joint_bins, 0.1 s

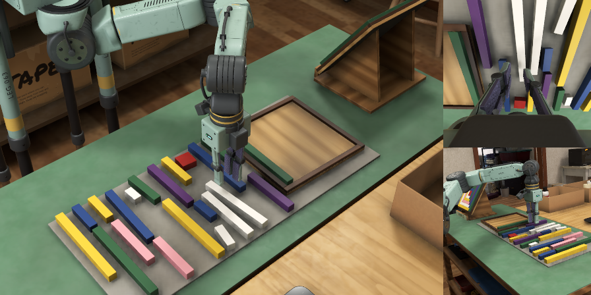R joints -59 102 81 103 -104 -96 -44, 708 53 870, 0 0 -100, -3 -100 0, 24. Torso joints 569. Base. Camera 1419 -580 1769, -57 50 -66, 66 75 0

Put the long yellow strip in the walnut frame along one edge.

139 129 130 123 128 129 122 51 127 128 128 128
